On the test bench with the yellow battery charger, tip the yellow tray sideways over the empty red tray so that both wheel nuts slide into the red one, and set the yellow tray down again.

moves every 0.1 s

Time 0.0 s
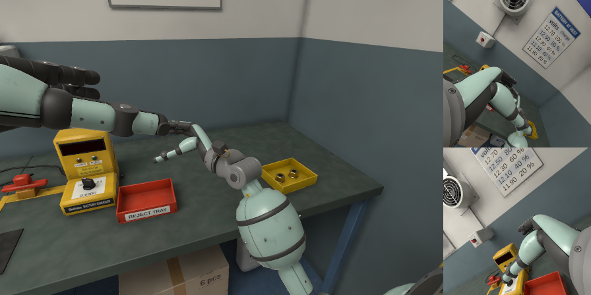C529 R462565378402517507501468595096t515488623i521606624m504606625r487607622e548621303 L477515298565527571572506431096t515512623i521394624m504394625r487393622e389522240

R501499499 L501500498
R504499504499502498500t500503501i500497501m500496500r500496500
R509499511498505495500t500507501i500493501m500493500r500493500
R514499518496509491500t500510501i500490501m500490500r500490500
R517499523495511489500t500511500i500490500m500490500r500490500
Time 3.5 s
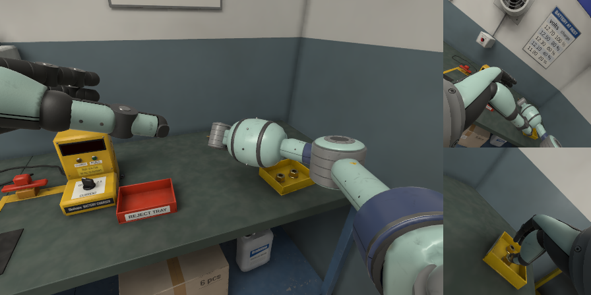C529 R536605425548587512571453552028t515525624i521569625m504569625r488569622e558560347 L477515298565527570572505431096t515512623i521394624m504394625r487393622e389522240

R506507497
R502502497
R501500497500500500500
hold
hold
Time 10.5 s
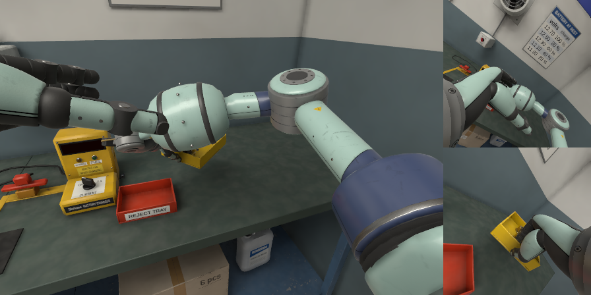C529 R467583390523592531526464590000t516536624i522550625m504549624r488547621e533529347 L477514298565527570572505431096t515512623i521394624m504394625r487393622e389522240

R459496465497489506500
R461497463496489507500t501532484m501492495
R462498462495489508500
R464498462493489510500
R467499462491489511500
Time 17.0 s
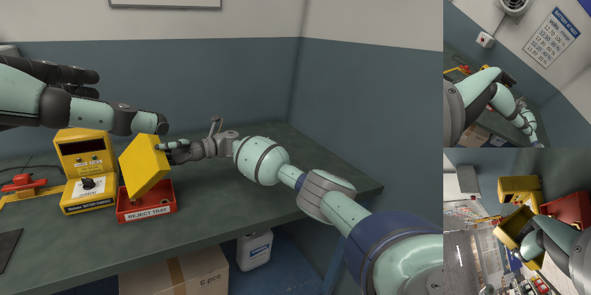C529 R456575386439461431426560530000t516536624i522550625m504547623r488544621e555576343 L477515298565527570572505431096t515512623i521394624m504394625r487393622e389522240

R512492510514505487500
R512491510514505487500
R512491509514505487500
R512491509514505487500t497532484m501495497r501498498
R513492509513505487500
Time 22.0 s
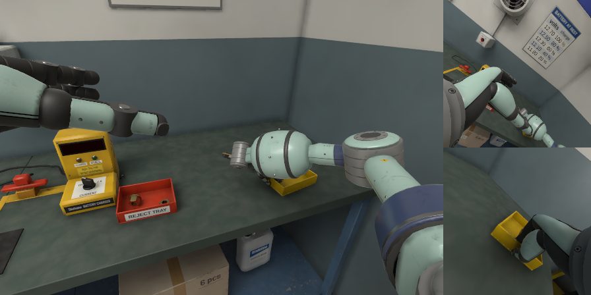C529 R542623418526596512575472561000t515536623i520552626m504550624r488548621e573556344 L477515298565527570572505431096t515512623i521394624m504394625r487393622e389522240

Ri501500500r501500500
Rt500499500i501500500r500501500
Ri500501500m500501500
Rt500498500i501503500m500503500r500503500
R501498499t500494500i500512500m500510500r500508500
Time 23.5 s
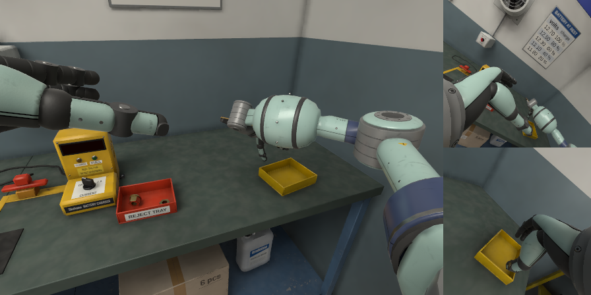C529 R540594419526596511574472561060t515509624i521584625m504584625r487585622e576546344 L477515298565527570572505431096t515512623i521394624m504394625r487393622e389522240

hold
hold
hold
hold
hold
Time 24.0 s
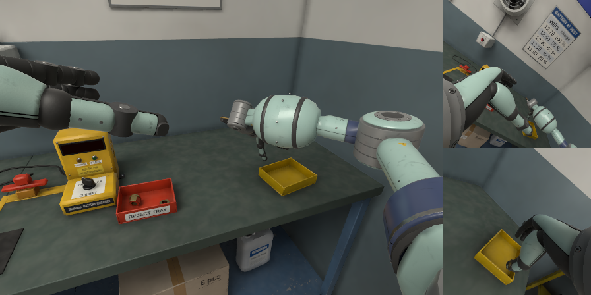C529 R540594419527596512574472561060t515509624i521584625m504584625r487585622e576546344 L477515298565527570572505431096t515512623i521394624m504394625r487393622e389522240

hold
hold
hold
hold
hold
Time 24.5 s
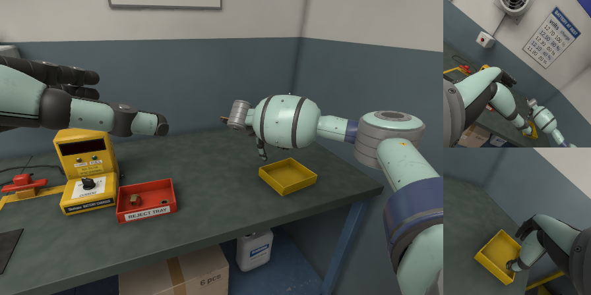C529 R540594419527596512574472561060t515509624i521584625m504584625r487585622e576546344 L477515298565527570572505431096t515512623i521394624m504394625r487393622e389522240

done
